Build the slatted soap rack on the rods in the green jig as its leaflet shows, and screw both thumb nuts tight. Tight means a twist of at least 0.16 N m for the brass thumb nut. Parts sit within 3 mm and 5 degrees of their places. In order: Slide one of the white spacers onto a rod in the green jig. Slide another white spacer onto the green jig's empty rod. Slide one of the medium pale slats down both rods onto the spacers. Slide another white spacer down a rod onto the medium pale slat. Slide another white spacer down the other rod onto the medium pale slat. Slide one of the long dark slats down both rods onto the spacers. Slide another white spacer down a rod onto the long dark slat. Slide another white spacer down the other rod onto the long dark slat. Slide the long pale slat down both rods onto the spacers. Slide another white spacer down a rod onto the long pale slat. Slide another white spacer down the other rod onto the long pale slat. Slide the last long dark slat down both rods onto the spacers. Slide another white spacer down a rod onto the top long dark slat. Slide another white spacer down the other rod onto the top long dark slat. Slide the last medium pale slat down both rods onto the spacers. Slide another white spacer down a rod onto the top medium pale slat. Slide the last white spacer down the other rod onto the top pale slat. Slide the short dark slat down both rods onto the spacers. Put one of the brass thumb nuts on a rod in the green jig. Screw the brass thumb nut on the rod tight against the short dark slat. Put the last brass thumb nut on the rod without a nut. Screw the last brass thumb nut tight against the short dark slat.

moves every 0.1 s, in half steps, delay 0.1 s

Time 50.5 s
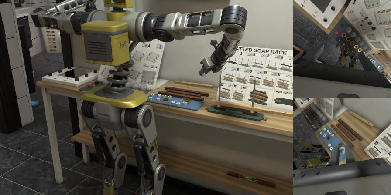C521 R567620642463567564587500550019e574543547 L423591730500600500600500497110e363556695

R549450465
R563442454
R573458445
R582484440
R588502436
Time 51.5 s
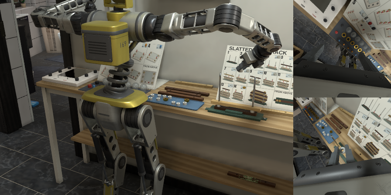C521 R608610611463566565587500550019e572545544 L423591730500600500600500497110e363556695

R566510451
R543508469
R520506485
hold
R500500500
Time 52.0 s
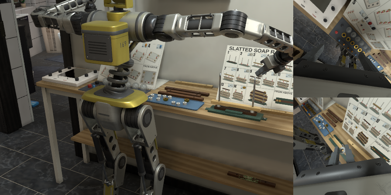C521 R620612601463567565587500550019e576549548 L423591730500600500600500497110e363556695

hold
hold
hold
R495502511
R490504522
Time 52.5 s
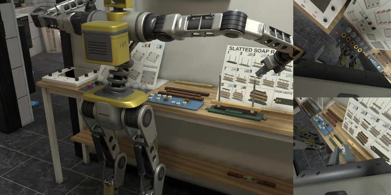C521 R620612602463567565587500550019e576549548 L423591730500600500600500497110e363556695

R487504525
R487502523
R491502516
R496502509
R498506504
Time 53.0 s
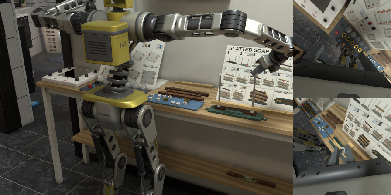C521 R617613607463567565587500550019e576548548 L423591730500600500600500497110e363556695

R499510502
R500512500
R500512500
hold
hold
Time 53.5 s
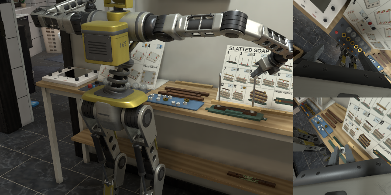C521 R617616608463567565587500550019e576549549 L423591730500600500600500497110e363556695

hold
R500518500
R500538500
R502564501
R502584501
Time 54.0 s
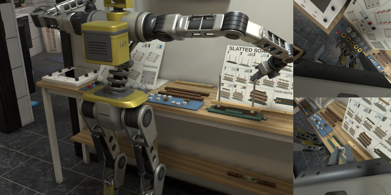C521 R617624608463567565587500550019e579551551 L423591730500600500600500497110e363556695

R500594500
R500594500
R500584500
R500572500
R500546500
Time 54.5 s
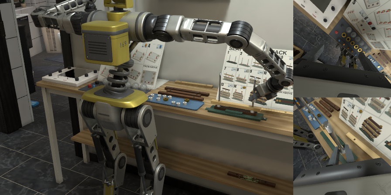C521 R617646608463567565587500550019e584560560 L423591730500600500600500497110e363556695

R500522500
R500508500
hold
hold
R500502500500500500515
R500502500500500500509
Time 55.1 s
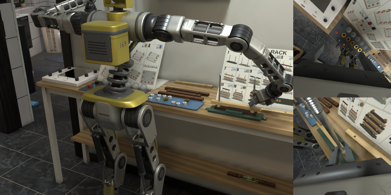C521 R617650608463567565587500550019e586564563 L423591730500600500600500497110e363556695

hold
R500498500
R500494500
R500478500
R500458500
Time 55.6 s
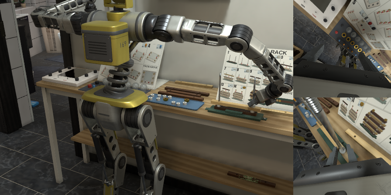C521 R617650608463567565587500550028e586564563 L423591730500600500600500497110e363556695

R500428500
R500404500
R500394500e468460450
R497394501500500500500e467464457
R492404507e470470465
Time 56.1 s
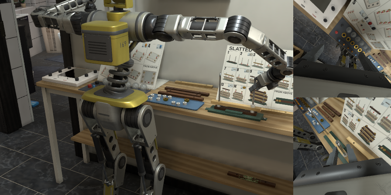C521 R617626608464567565587499549028e578552550 L423591730500600500600500497110e363556695

R483418519
R462448544
R442478566
R432494579
R431498581
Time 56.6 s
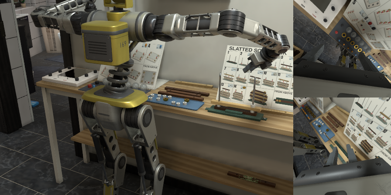C521 R609612617463567565587500549028e573547545 L423591730500600500600500497110e363555695

R428500582
R427500583
R427500583
R428500582
R429502580
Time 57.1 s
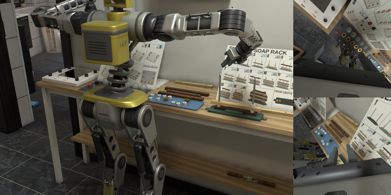C521 R588611642463567565587500550028e576547549 L423591730500600500600500497110e363555695

R427508575
R419524562
R417540548
R415550538
R412554535
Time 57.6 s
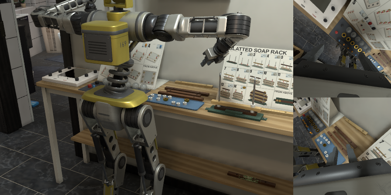C521 R566618660463567565587500550028e584555558 L423591730500600500600500497110e363555695

R411554532
R414552531
R415552532
R417552533
R415552534e499586561
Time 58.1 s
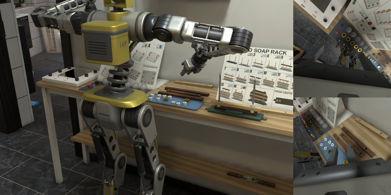C521 R541633669463567565587500550028e588574572 L423591730500600500600500497110e363555695

R415554534
R422558531
R436560526
R460552515
R484540506
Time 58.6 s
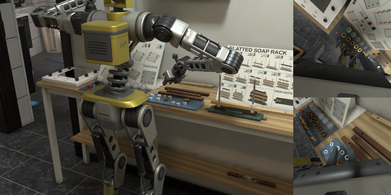C521 R522647677463567565587500550028e583595584 L423591730500600500600500497110e363555695

R497524501
hold
hold
hold
hold
R498512499
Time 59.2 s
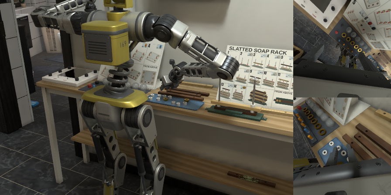C521 R520653678463567565587500549028e581599585 L423591730500600500600500497110e363555695

R499526497
R499536497
R498540499
R498532499
R500518500e491512496
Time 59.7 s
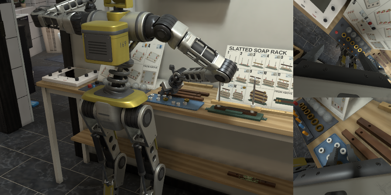C521 R519661677463567565587500550028e578602585 L423591730500600500600500497110e363555695

R501508498e494508495
Re498502499
hold
hold
R500500500498500499488
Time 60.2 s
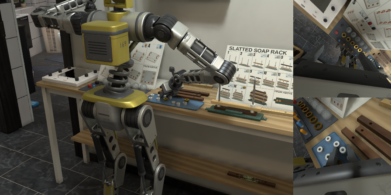C521 R519662677463567565587500550028e577603584 L423591730500600500600500497110e363556695

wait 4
R500500500500500500496
hold
hold
R502488501
R503474497
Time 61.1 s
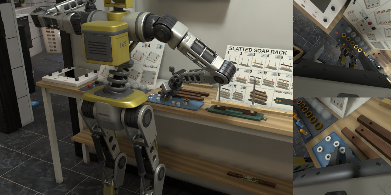C521 R519662677463567564587500550019e577603584 L423591730500600500600500497110e363556695

R514458484
R529446469
R546444453
R555446441
R559446437
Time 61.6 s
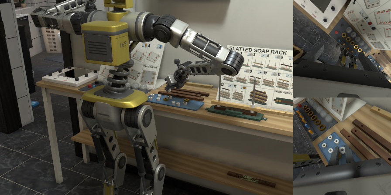C521 R529648667464568564587500549019e585586574 L423591730500600500600500497110e363556695

R558446439
R549454445
R540464455
R538468460
R533470465
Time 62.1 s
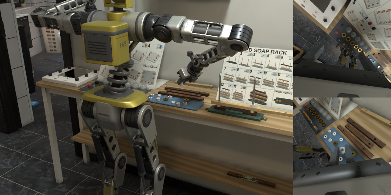C521 R541636654464567564587500549019e586564562 L423591730500600500600500497110e363556695

R530472467
R529476469e478456470
R528476471
R534468463
R548458447
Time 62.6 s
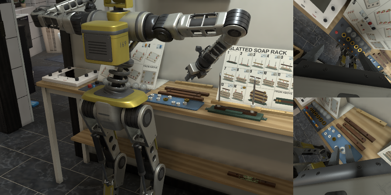C521 R550629644464568564587500549019e580549554 L423591730500600500600500497110e363555695

R556448440
R557444436
R562448440
R568458447e454496466
R580472459
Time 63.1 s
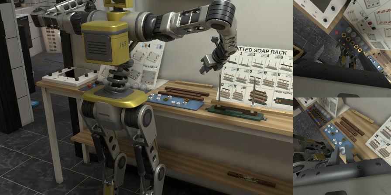C521 R566615628464567564587500549019e562539538 L423591730500600500600500497110e363555695

R591488473
R581496486
R558500493500500500500
R534502498
R513500499
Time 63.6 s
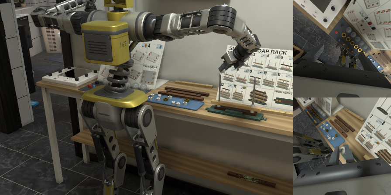C521 R586612622463567564587500550019e564543538 L423591730500600500600500497110e363555695

hold
hold
hold
hold
R495504511
R488504521
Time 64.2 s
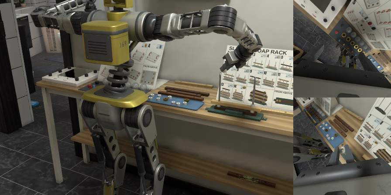C521 R586612623463567564587500549019e564543538 L423591730500600500600500497110e363555695

R487504525
R488504521502500501500
R493504516
R495504511
R498506504
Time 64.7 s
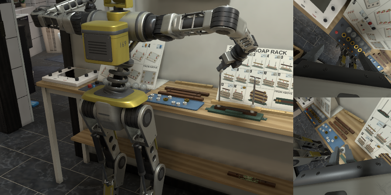C521 R583613628463567565587500550019e566544540 L423591730500600500600500497110e363555695

R498510499
R500512500
R500512500
hold
hold
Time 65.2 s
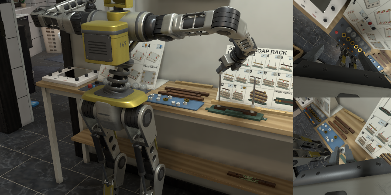C521 R583616628463567565587500549019e567544540 L423591730500600500600500497110e363555695

hold
R500518500
R500538500
R500564500
R500584500
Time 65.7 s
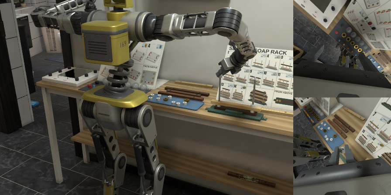C521 R583622628463566565587500550019e569546541 L423591730500600500600500497110e363555695

R500592500
R500592500498500499500
R500586500
R498572499
R500546500
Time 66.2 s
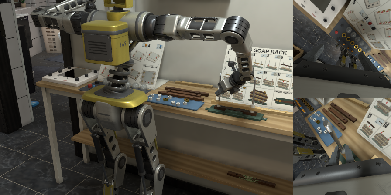C521 R583648628463567565587500550018e580556552 L423591730500600500600500497110e363555695

R500522500
hold
hold
hold
R500500500500500500515
R500500500500500500510
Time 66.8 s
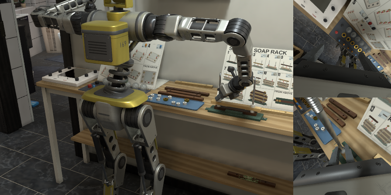C521 R583650628463567564587500550021e581557554 L423591730500600500600500497110e363555695

hold
hold
R500490500
R500472500
R500446500
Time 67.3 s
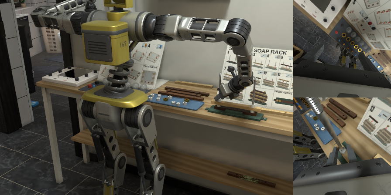C521 R583650628463567564587500550028e580557553 L423591730500600500600500497110e363555695

R500418500
R500402500500500500507
R500396500e457468459
R498402504
R496412509498498499500
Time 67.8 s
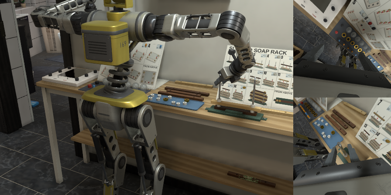C521 R583625628464567564587500549035e569547542 L423591730500600500600500497110e363556695

R486444527495494498500
R475492550490488493500
R466528570486484492500
R462544579483484488500
R461548581482482485500
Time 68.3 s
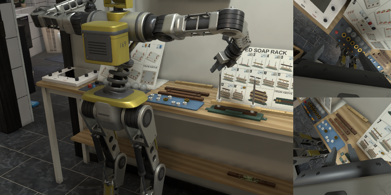C521 R577619640462575554582500558035e578550551 L423591730500600500600500497110e363556695

R460550583484482486500
R463550582484484486500
R463550582483484484500
R463550582484482482500e529572612
R461550581486482483500
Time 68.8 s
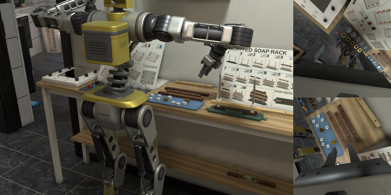C521 R567632661464586536572500570035e589567571 L423591730500600500600500497110e363556695

R463548582486482483500
R463550582486484483500
R463548582489484482500
R464546580489482482500
R469540569490484484500
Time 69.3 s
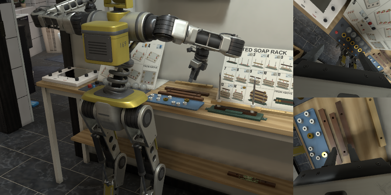C521 R557646684475595519559500581035e589582604 L423591730500600500600500497110e363556695

R478528549492490488500
R488516527496494494500
R495506511
hold
hold
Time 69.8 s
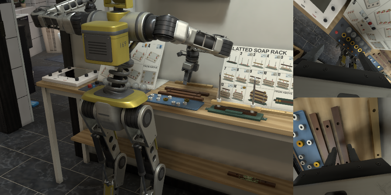C521 R552652695482598510551501586035e583586622 L423591730500600500600500497110e363556695

hold
hold
R500510500500500500495
R500522500
R500536500501500498500
R500544500
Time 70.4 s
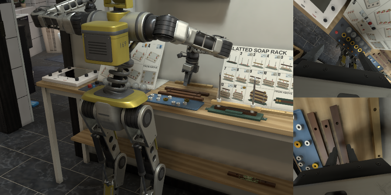C521 R552655696482598511552500586030e583587622 L423591730500600500600500497110e363556695

R502542501
R502532501
R500522500
R498512499
R500506500
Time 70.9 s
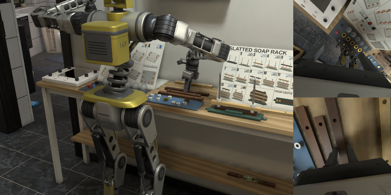C521 R552665696482598511552500586030e580591623 L423591730500600500600500497110e363556695

hold
hold
R500500500500500500482
hold
hold
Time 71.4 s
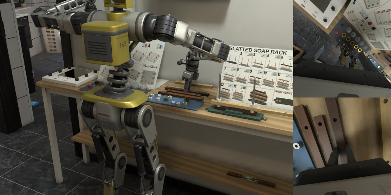C521 R552665696483598511552500586023e580592623 L423591730500600500600500497110e363556695

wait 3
R500486500
R502470495
R510454478
R517442457
R525436439
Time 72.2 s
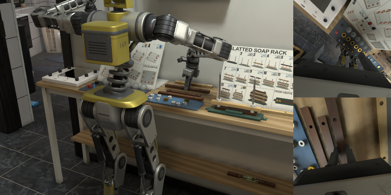C521 R554657692483598511552499586023e585587617 L423591730500600500600500497110e363556695

R534436425
R536436420
R535438417
R535438417
R535438417
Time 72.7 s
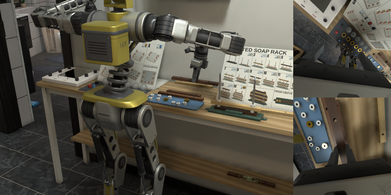C521 R563640671483598511552499586023e592575594 L423591730500600500600500497110e363556695

R537438418
R537438418
R536436420
R534436419
R535438417
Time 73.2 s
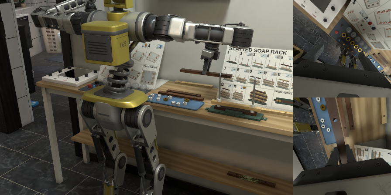C521 R572624651483598511552499586023e590564573 L423591730500600500600500497110e363556695

R537438418
R537436418
R537438418
R538448416e448474435
R539460414e445480438
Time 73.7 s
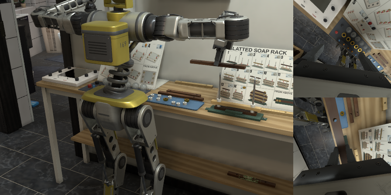C521 R581607628483598511552499586023e578552551 L423591730500600500600500497110e363556695

R540478411e442480443
R540492411e446484454
R529498430
R521500454
R512500479
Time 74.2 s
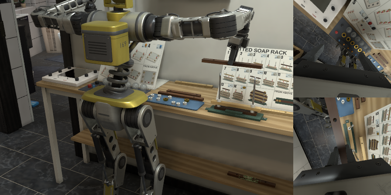C521 R591601604482598511552499586023e563547536 L423591730500600500600500497110e363556695

R503500493
hold
hold
hold
R510516518
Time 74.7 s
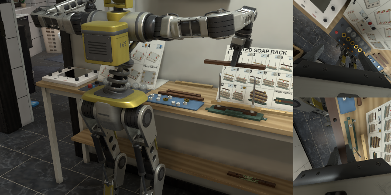C521 R592601602483598511552500586023e562547536 L423591730500600500600500497110e363556695

R521532536
R528540545
R528542550
R524538544
R520530533
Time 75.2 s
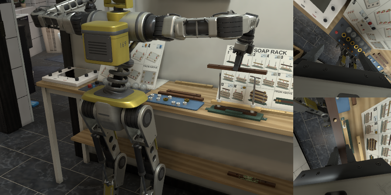C521 R599611614482598511551500586023e574550545 L423591730500600500600500497110e363556695

R513522519
R505516509
R501512503
R500510500
R500512500
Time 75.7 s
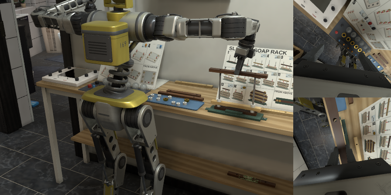C521 R601616616483598511552500586023e576551548 L423591730500600500600500497110e363556695

R500512500
R500508500
hold
hold
hold
R500514500
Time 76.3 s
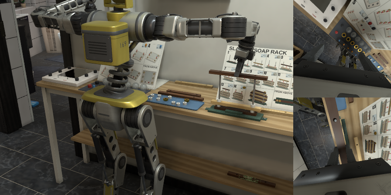C521 R601618616483598511552500586023e576552548 L423591730500600500600500497110e363556695

R500534500
R500558500
R502576501
R502586501
R500586500
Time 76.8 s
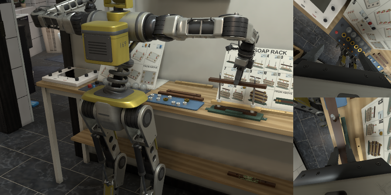C521 R601630616482598511552500586023e578553551 L423591730500600500600500497110e363556695

R501576498
R500562500
R498538499
R500516500
R500504500
